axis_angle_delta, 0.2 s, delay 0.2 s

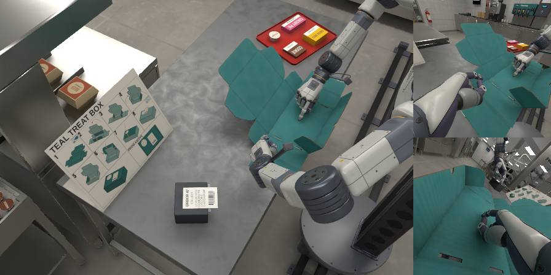R 397 -83 833, 3 26 -97, 17 95 26, 0, tips 33 78 95, 29 110 121, 5 40 64, -10 37 59, -22 37 54. L 397 238 932, -31 -58 -75, -88 47 0, 0, tips 33 -78 94, 29 -109 121, 6 -40 64, -10 -37 59, -22 -37 55. Base. Camera 229 964 2010, 31 -50 -81, -85 -53 0

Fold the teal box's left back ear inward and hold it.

right position: -0.2 -0.4 -1.0; rotation: -0.99 0.03 0.11 2.5; thumb: 0.0 0.0 0.0; index: 0.0 -2.0 0.4; middle: 0.0 0.0 0.0; ring: 0.0 0.0 0.0; little: 0.0 0.0 0.0
left position: 7.7 1.4 -5.1; rotation: 0.85 0.10 0.53 0.2; gripper: 0.1; thumb: 0.0 0.0 0.0; middle: 0.0 0.0 0.1; ring: 0.0 0.0 0.0; little: 0.0 0.0 0.0
base: 0.0 0.0 0.0
